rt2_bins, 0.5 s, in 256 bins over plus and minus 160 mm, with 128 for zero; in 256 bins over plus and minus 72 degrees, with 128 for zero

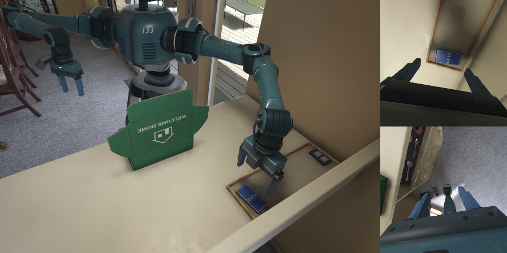R 355 -174 143, 9 2 -100, -3 -100 -3, 70. L 490 575 109, -2 0 -100, 59 81 -1, 107. Base. Camera 930 511 646, -71 -23 -66, -33 94 3

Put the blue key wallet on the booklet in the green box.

0 128 128 128 128 128 128 93 138 134 112 128 128 131 8 128 128 128
